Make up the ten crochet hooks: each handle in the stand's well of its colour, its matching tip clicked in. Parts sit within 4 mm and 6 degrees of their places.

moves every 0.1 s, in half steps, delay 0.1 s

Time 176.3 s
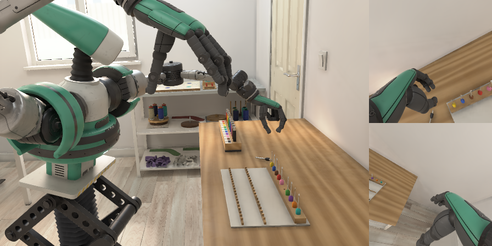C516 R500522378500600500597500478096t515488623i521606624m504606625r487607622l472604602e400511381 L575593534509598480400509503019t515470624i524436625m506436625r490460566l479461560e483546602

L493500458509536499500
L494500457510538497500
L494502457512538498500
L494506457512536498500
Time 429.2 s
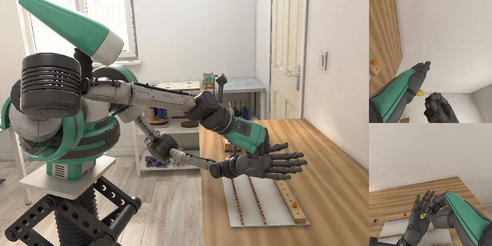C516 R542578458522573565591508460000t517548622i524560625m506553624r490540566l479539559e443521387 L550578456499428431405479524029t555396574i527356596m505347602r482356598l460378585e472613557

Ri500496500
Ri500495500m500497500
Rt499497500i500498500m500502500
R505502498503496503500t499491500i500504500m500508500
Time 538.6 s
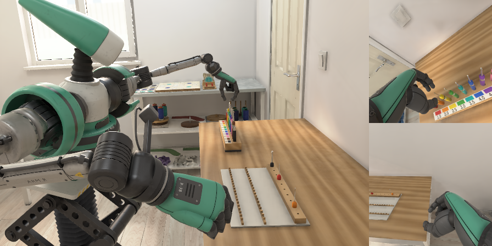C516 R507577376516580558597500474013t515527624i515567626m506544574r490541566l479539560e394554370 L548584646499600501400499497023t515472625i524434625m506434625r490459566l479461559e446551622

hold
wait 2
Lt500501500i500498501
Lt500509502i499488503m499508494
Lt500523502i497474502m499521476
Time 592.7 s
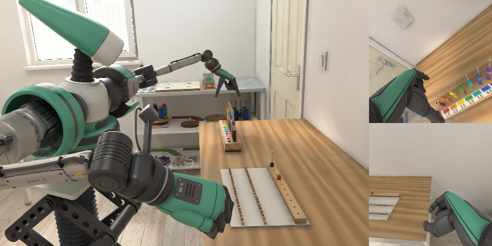C516 R507577376516580558597500474013t515527624i515567626m506544574r490541566l479539560e394554370 L548583654500600500400500502070t515512623i515397625m506456575r490459566l479461560e452550621

Lt500486501i500511500
Lt500487500i500506499
Lt500489500
Lt500489500i500505499
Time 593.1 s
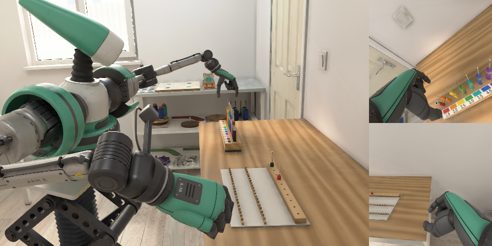C516 R507577376516580558597500474013t515527624i515567626m506544574r490541566l479539560e394554370 L548583654500600500400500502049t515497624i515410626m506456574r490459566l479461560e452550621

Lt500487500i500511500
Lt500489500i500511500
Lt500490500i500512500
Lt500491500i500512500
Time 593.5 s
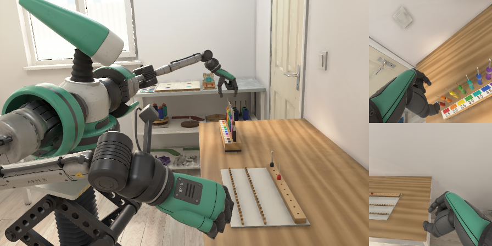C516 R507577376516580558597500474013t515527624i515567626m506544574r490541566l479539560e394554370 L548583654500600500400500502032t515485624i515419626m506456574r490459566l479461560e452550621

Lt500492500i500512500
Lt500491500i500511500
Lt500497500i500506500
Lt500496500i500504500
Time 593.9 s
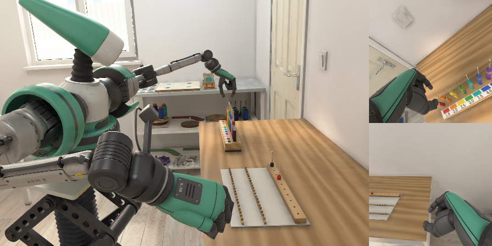C516 R507577376516580558597500474013t515527624i515567626m506544574r490541566l479539560e394554370 L548583654500600500400500502013t515474625i515434626m506457574r490459566l479461560e452550621

Lt500499499i500503499
Lt501493498i501509498m500500499r500500499l500500499
Lt500499500i500502500m501500500r500501500
L500502500t501494499i501506499m500500499r500500499
L500504500t501489497i502509496m500500497r500500497l500500498
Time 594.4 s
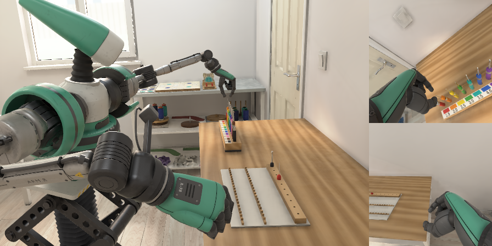C516 R507577376516580558597500474013t515527624i515567626m506544574r490541566l479539560e394554370 L548583654500600500400500502005t515469623i516441625m506457574r490460566l479461559e452550621

L498506499t499500500i499496500m500500501r499500500l500500501
L498508499r500500501l500500501
L498510499t499507502m500500502
L500510500
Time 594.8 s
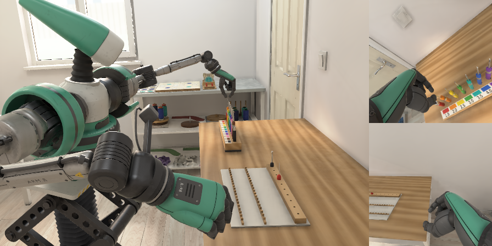C516 R507577376516580558597500474013t515527624i515567626m506544574r490541566l479539560e394554370 L548584654500600500400500502000t516464623i516443623m507457573r490460565l479461559e451551621

L500510500
L500510500
L500512500
L498512499
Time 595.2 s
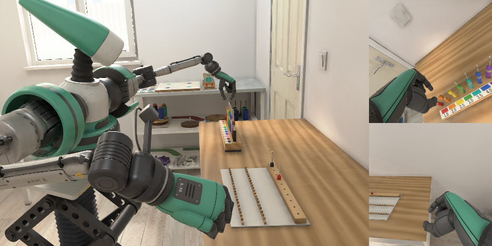C516 R507577376516580558597500474013t515527624i515567626m506544574r490541566l479539560e394554370 L548586654500600500400500502008t515470624i515437625m506456574r490460566l478461560e451551621

L498514499
L499514502
L500514500
L500512500
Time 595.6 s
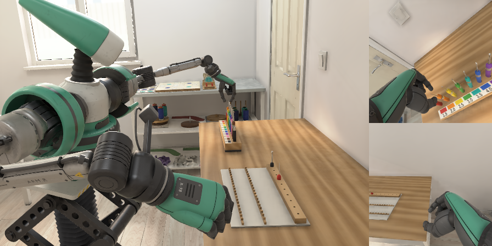C516 R507577376516580558597500474013t515527624i515567626m506544574r490541566l479539560e394554370 L548589654500600500400500502008t515470624i515437625m506456574r490460566l478461560e450551621

L500512500
L498512499
L498512499
L500512500
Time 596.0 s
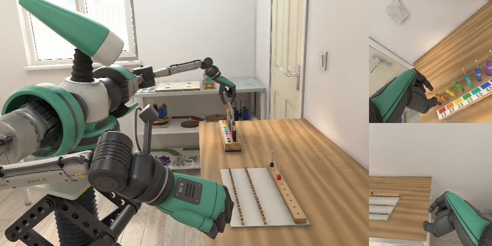C516 R507577376516580558597500474013t515527624i515567626m506544574r490541566l479539560e394554370 L548592654500600500400500502008t515470624i515437625m506456574r490460566l478461560e449551621

L500512500
L500510500
L500508500
L500508500
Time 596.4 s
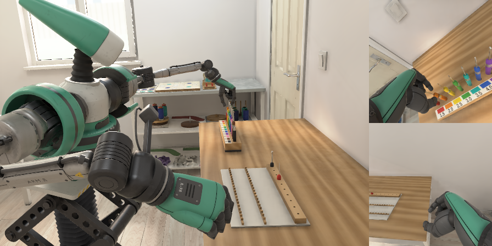C516 R507577376516580558597500474013t515527624i515567626m506544574r490541566l479539560e394554370 L548595654500600500400500502008t515470624i515437625m506456574r490460566l478461560e449551621

L498506499
L498504499
L500504500
hold
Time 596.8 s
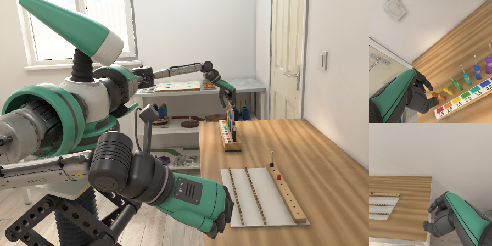C516 R507577376516580558597500474013t515527624i515567626m506544574r490541566l479539560e394554370 L548596654500600500400500501008t515470624i515437625m506456574r490460566l478461560e449551621

hold
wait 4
Lt500496500i500503500
L497498501
Lt500496500i500504500
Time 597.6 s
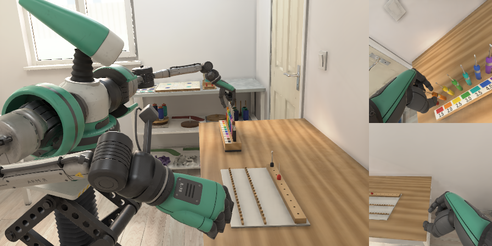C516 R507577376516580558597500474013t515527624i515567626m506544574r490541566l479539560e394554370 L548597654500600500400500502005t515468624i515438625m506456574r490460566l478461560e449551621

Lt500496500i500504500
hold
Lt500497500i501504500
Lt500497500i501504500
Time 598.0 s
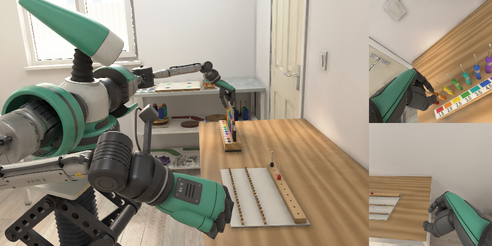C516 R507577376516580558597500474013t515527624i515567626m506544574r490541566l479539560e394554370 L548596654500600500400500502000t515464624i516442625m506457574r490460566l478461560e449551621

Lt500496500i501504500
L500500500t500497499i500503499
Lt501494498i501506498m500500498r500500498l500499498
Lt501492497i501508497m500500497r500500497
Lm500500497l501499498
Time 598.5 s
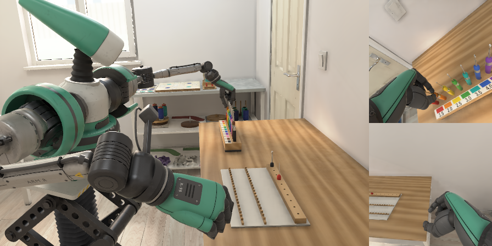C516 R507577376516580558597500474013t515527624i515567626m506544574r490541566l479539560e394554370 L548596654500600500400500501000t515462624i517445625m506456573r490460565l478461559e449551621

Lm500500497r500500498l501500498
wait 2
L499504502
L499508502
L499512502
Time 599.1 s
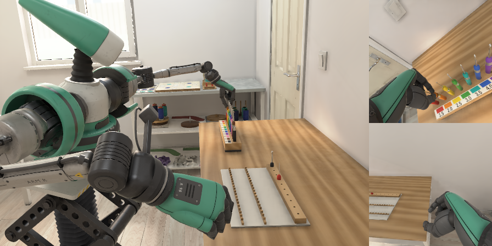C516 R507577376516580558597500474013t515527624i515567626m506544574r490541566l479539560e394554370 L548596654500600500400500501000t515461624i516446625m506456570r490460562l479460556e449551621

L499514502
L499516504
L499520504
L500522506
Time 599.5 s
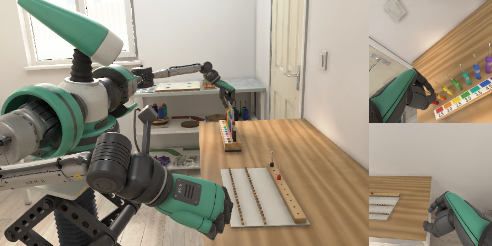C516 R507578376516580558597500474013t515527624i515567626m506544574r490541566l479539560e394554370 L548597654501600500400501502000t515461624i516446625m506456570r490460562l479460556e449551621

L500522506
L499524504
L499526504
hold
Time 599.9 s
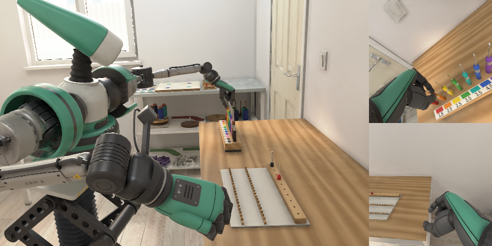C516 R507578375516580558597500474013t515527624i515567626m506544574r490541566l479539560e394554370 L548597654501600500400501502000t515461624i516446625m506456570r490460562l479460556e449551621

hold
L499526508500500506500
L501526509501500509500
L503526510
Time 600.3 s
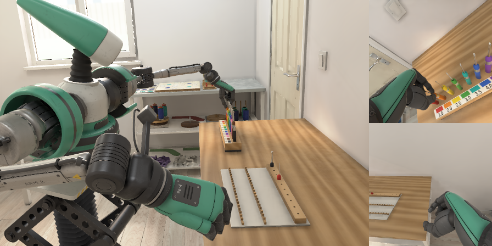C516 R507578375516580558597500474013t515527624i515567626m506544574r490541566l479539560e394554370 L548597654500600500400500501000t515462624i516446625m506456570r490460562l479460556e449551621

L503520508500502506500
L499520508499500508500
L499522508501500507500
L501522509501500507500
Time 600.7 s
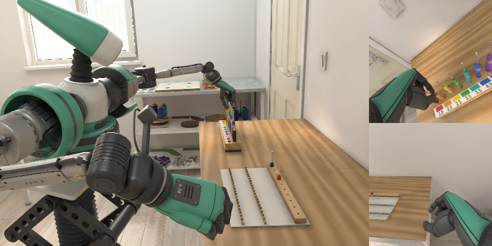C516 R507578375516580558597500474013t515527624i515567626m506544574r490541566l479539560e394554370 L548598655496600499400496502000t515462624i516446625m506456570r490460562l479460556e452552621

hold
L501524509
L498524510
hold
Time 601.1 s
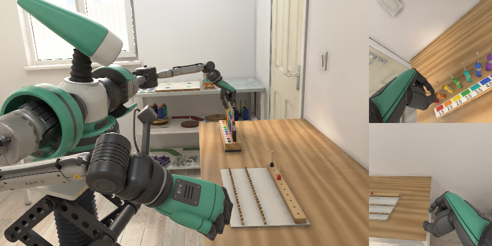C516 R507578375516580558597500474013t515527624i515567626m506544574r490541566l479539560e394554370 L548598655495600500400495502000t515462624i517446625m506456570r490460562l479460556e454552620

hold
hold
L499516502502500501500
L499508497501500496500
L498504495500500494500
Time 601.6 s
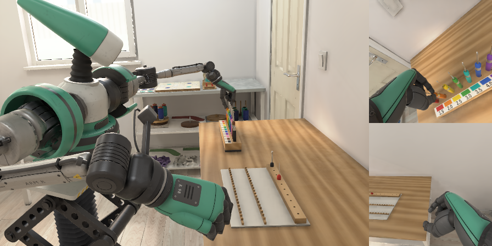C516 R507578376516580558597500474013t515527624i515567626m506544574r490541566l479539560e394554370 L548598655496600500400496502000t515462624i517446625m506456570r490460562l479460556e453552620

L499500493500500494500
L499500493500500496500
hold
hold
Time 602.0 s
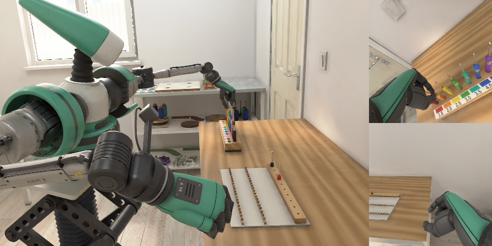C516 R507577376516580558597500474013t515527624i515567626m506544574r490541566l479539560e394554370 L548598654500600500400500502000t515462624i517446625m506456570r490460562l479460556e449551621

hold
Lt501495499i501505499
Lt500498500i500502500
Lt500501500i500499500
Lt500501500
Lt500502499i500498499
Lt500502500i499497500
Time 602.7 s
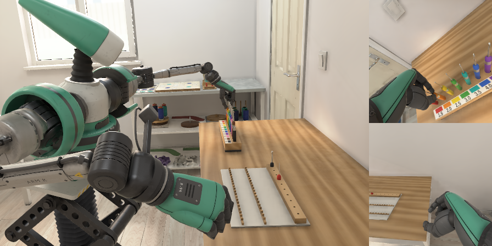C516 R507577376516580558597500474013t515527624i515567626m506544574r490541566l479539560e394554370 L548598654500600500400500502000t515463624i516445625m506456570r490460562l479460556e449551621

Lt500506500i499493500m500500501r500500501l500500501
Lt500510500i498489500m500500502r500500502l500500502
Lt500507500i499492500m500500502
Lm500500502r500500502l500500502
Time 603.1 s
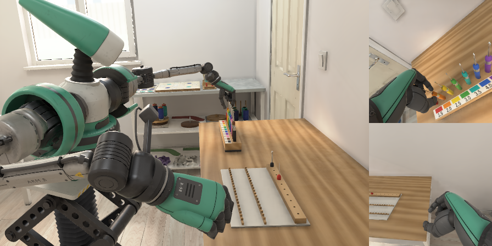C516 R507577376516580558597500474013t515527624i515567626m506544574r490541566l479539560e394554370 L548598654500600500400500502008t515470624i515437625m506456571r490460564l479460558e449551621

L500496500m500500502r500500502
L502486501
L502472501m500500502
L500452500
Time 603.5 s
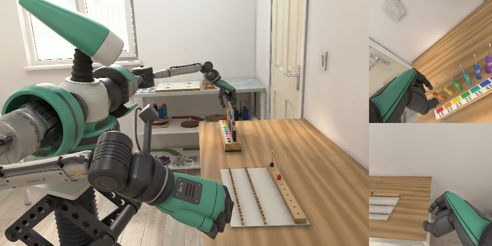C516 R507577376516580558597500474013t515527624i515567626m506544574r490541566l479539560e394554370 L548596654500600500400500502012t515472624i515435625m507456573r490460566l479460559e449551621

L500436500
L500438500
L500450500
L500472500
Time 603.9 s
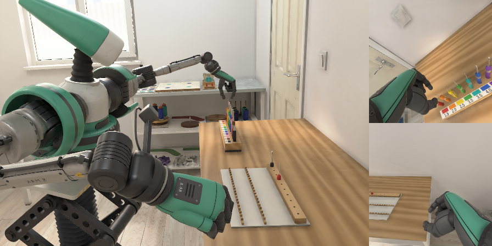C516 R507577376516580558597500474013t515527624i515567626m506544574r490541566l479539560e394554370 L548584654500600500400500502012t515472624i515434625m507456574r490460566l479460559e451550621

hold
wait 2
Lt500501501i500498501
Lt500509502i500488502m499499511
Lt500523502i502475502m498491532
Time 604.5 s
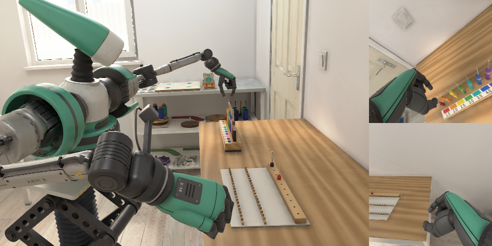C516 R507577376516580558597500474013t515527624i515567626m506544574r490541566l479539560e394554370 L548582654500600500400500502012t515472624i515434625m507456574r490460566l479460559e451550621

Lt500533499i506467499m497458547
Lt500531497i505474497m498443539
Li507484497m502449519
Lm503471502
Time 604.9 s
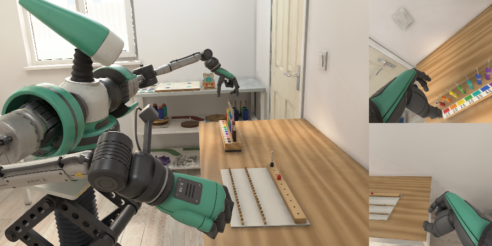C516 R507577376516580558597500474013t515527624i515567626m506544574r490541566l479539560e394554370 L548582654500600500400500502063t515498626i518405627m504435617r490460566l479460559e451550621

Lm502489499
hold
hold
hold
L500488494t500490501i500505501m500506500
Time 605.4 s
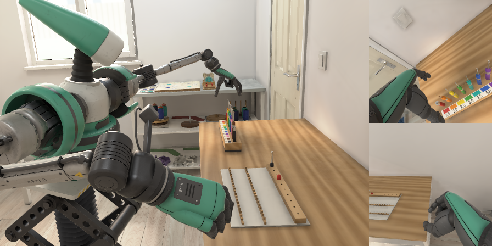C516 R507577376516580558597500474013t515527624i515567626m506544574r490541566l479539560e394554370 L548582654500600500400500502096t515512623i524394624m506394625r490460566l479460559e451550621

L503478482t500484501i500511501m500511500
L507478455t500485501i500512501m500512500
L510484431t500487500i500511500m500512500
L513490408500504500500t500487500i500511500m500512500
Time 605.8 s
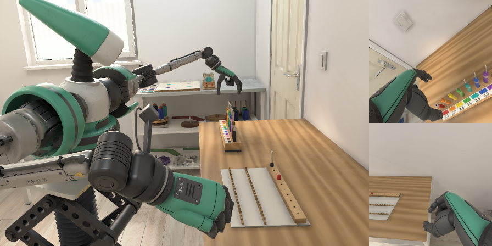C516 R507577376516580558597500474013t515527624i515567626m506544574r490541566l479539560e394554370 L549579650500600500400500502079t515498624i524405626m506404625r490460566l479460559e451550621

L514494396500506500500t500486500i500511500m500512500
L517498388500510500500t500486500i500511500m500512500
L516500390498514499500t500489500i500511500m500512500
L517500388498516499500t500491500i500512500m500512500
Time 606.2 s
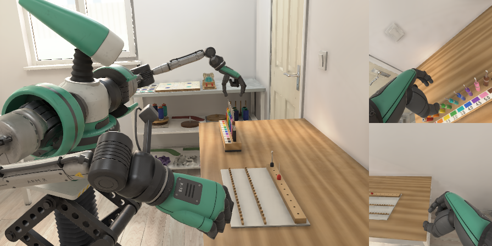C516 R507577376516580558597500474013t515527624i515567626m506544574r490541566l479539560e394554370 L551577632500600501400500505053t515485624i524416626m506416625r490460566l479460559e448550621

L516500390498516499500t500492500i500513500m500512500
L516500390499516497500t500501500i500503500m500502500
L518500391499518497500t501494499i500504499m500503499r500500499
L517498388498520499500t500499500i500504500m500503500r499500500
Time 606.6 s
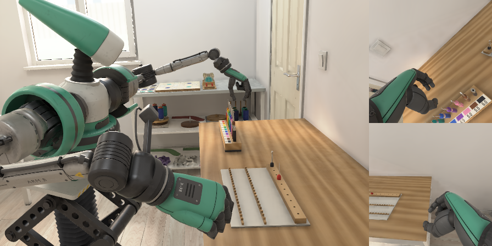C516 R507577376516580558597500474013t515527624i515567626m506544574r490541566l479539560e394554370 L556577605501600500402501517027t515473624i524432626m506431625r490460566l479460559e451550621

L517500388500520500500t500496500i500506500m500505500
L516502390501520498500m500504500r500500501e545500485
L516504390499522497500t500494499i499503499m500503499r501500500e545496484
L516508390498522499500t501486496i499506498m500506498r500500497l500500498e549494481
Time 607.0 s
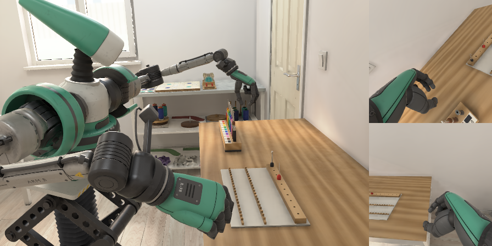C516 R507577376516580558597500474013t515527624i515567626m506544574r490541566l479539560e394554370 L559577584501600500405501530021t515471624i524435626m506434625r490460566l479460559e460550618

L516516390498522499500t500498500i500502500m500501500r500500499l500501500e551496475
L517520393499520497500t500504501i501498501r500500501
L517522393499520497500r500500502l500500501
L514528394499520497500
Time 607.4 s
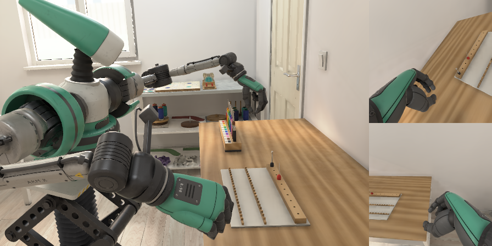C516 R507578376516580558597500474013t515527624i515567626m506544574r490541566l479539560e394554370 L563580558503600499411503546012t515465623i524439625m506437625r490460565l478461559e470550613

L514528394499520497500i500499500l501500501
L514528394501520498500
L516528395500518500500
L516530394498516499500e552504445
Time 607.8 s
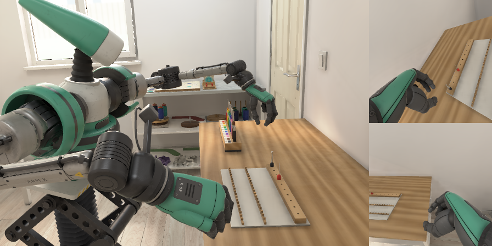C516 R507577376516580558597500474013t515527624i515567626m506544574r490541566l479539560e394554370 L566586535503600499419503559018t515470624i524436626m506437625r490460566l479461560e482551604

L514532394499516497500e549504442
L515534398499516497500e546508439
L514540405499514497500e542514437
L511542425499510497500
